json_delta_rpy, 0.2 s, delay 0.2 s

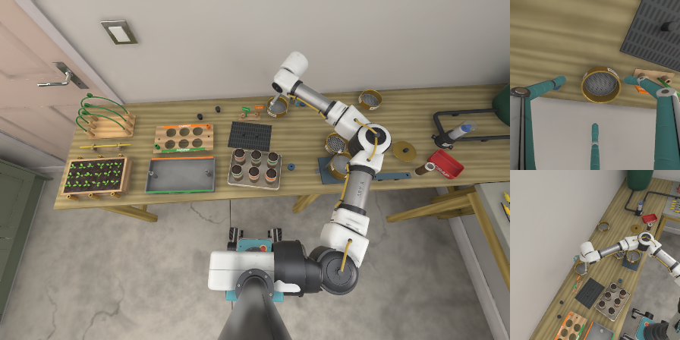R 776 -124 111, 28 2 -96, 30 95 11, 131, tips 0 -72 199, 62 36 199, -62 36 200. Base. Camera 76 -6 960, 36 1 -93, 2 -100 0

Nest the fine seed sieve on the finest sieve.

{"arm": {"position": {"x": 0.7, "y": 0.2, "z": -2.6}, "rotation": {"roll": 0.0, "pitch": 0.2, "yaw": 0.4}}}
